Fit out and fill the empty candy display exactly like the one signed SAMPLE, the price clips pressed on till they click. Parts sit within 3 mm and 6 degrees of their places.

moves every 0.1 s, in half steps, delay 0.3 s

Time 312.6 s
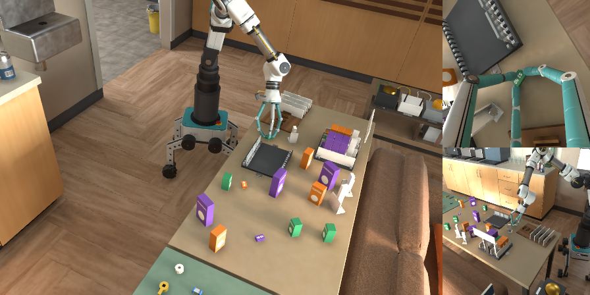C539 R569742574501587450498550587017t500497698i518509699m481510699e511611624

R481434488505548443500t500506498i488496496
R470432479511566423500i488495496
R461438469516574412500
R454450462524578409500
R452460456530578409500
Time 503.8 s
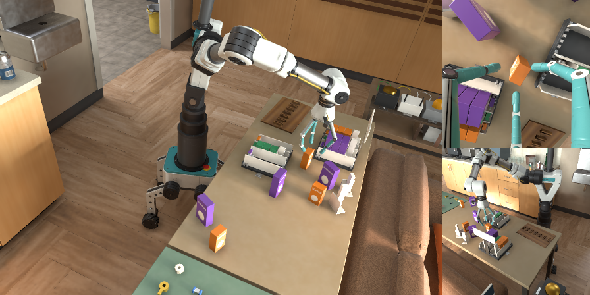C539 R604721530500600501419499559062t500462699i532519699m468519699e521614518

R496534502
R498524502
hold
hold
hold
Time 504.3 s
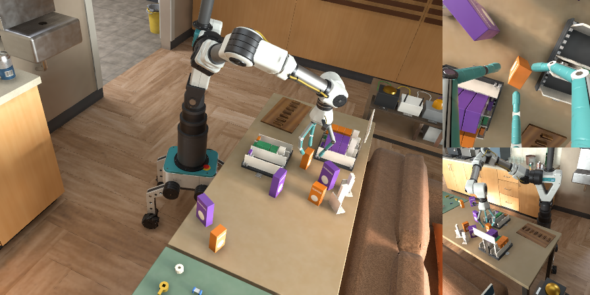C539 R604726530501600500419500558062t500462699i532519699m468519699e522616517

hold
Rt500505500i496497500m504497500
Rt500511500i491494500m509495500
Rt500512500i490494500m510494500
Rt500512500i490494500m510494500
Rt500500499i497499499m503499499
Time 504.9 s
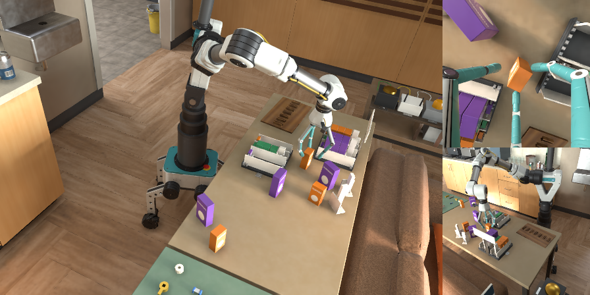C539 R604727530501600500419500558053t500468699i529517699m472516699e522616517

Rt500502498i490496497m510496497
Rt500507496i482492494m518492494
Rt500512496i479490493m521490493
Ri479492494
Rt500505499m521493494
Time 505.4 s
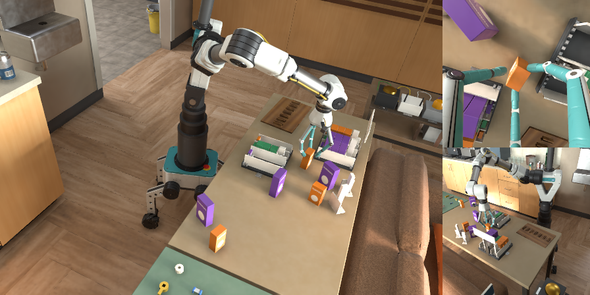C539 R604727530501600500419500558040t500479697i526511699m474512699e522616517

R496488502
R496470502500498498500
R487438507502496498500t500504499
R469402515504492496500m521494494
R438388530506490495500
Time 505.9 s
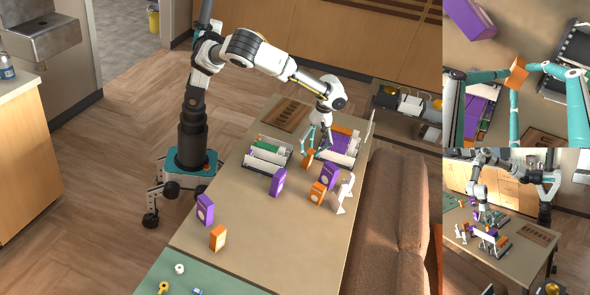C539 R604726530501600500419501558036t500482696i526510698m474510698e522616517

R400396545507486493500
R371420558507484493500
R353446566509482493500e345530474
R350470570507482493500e346528486
R350492572507484493500e349530498
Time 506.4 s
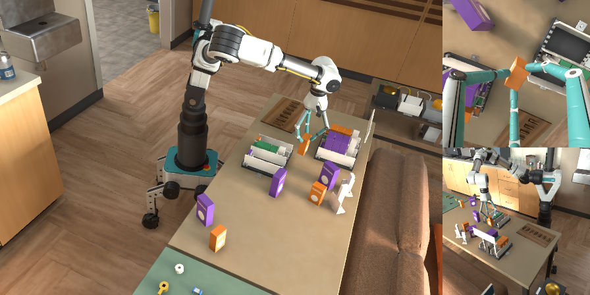C539 R592708536505600504415502553036t500482696i526510698m474510698e503613515

R365512565508486495500i479494494e370528504
R400528549e410528502
R441532532
R471526517
Rm521495494
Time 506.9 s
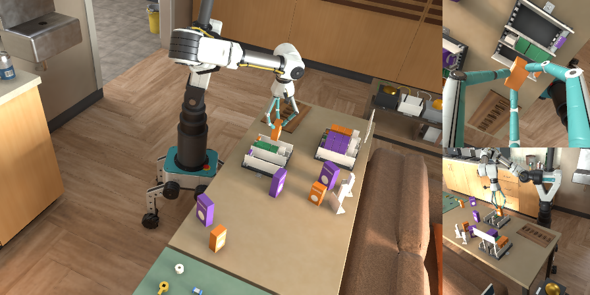C539 R565706548510599509410505544036t500482696i526510698m474510698e475618514

hold
Ri479495494
hold
hold
R494504505500500498500
